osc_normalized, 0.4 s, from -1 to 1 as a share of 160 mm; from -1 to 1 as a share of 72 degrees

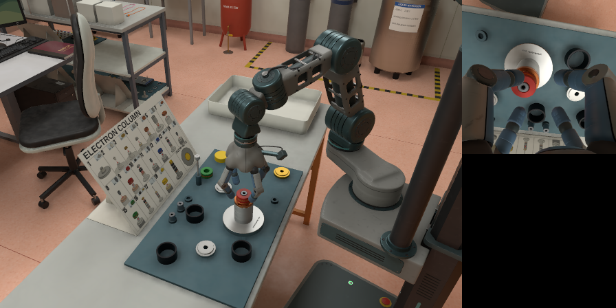R 348 283 175, 0 0 -100, 38 93 0, 63, tips 0 -41 158, 41 0 157, 0 41 157, -41 0 158. Camera -106 949 890, 48 -64 -59, -80 -60 0

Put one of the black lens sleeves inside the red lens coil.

[-0.242, 0.359, -0.274, 0.000, 0.000, 0.000, 0.21, 0.000, 0.000, 0.000, 0.000, 0.000, 0.000, 0.000, 0.000, 0.000, 0.000, 0.000, 0.000]
